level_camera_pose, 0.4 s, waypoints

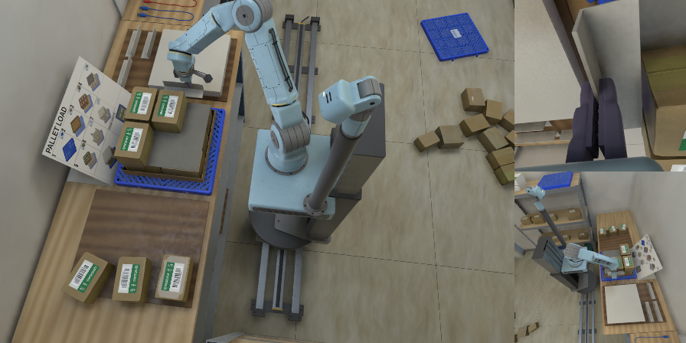R -264 1202 883, -1 100 5, -12 5 -99, 2. Base. Camera 1391, 0 92 39, 100 0 0
R434800471499600505488505401002 B500500500

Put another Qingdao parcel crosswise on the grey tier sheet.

R433780463497600504482503402000
